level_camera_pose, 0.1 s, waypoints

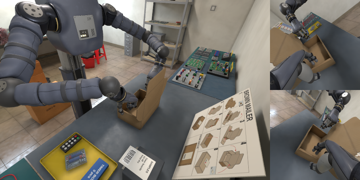R -25 446 456, -1 100 -1, 61 2 79, 37, tips 15 24 124, 25 78 128, 6 75 127, -10 40 66, -22 39 60. L 121 445 676, 1 100 1, 49 -2 87, 35, tips 15 -25 125, 25 -76 127, 6 -73 127, -10 -40 66, -22 -39 60. Base. Camera 557, 3 58 82, 100 -5 0
R494611364499600499561502579037t500500500i500500500m500500500r500500500l500500500 L530611419501600501549498587035t500500500i500500500m500500500r500500500l500500500 B500500500

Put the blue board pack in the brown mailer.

R494609364500600500569500573030i499492498m500495499 L530609418500600500540500592030i499507499m500503499
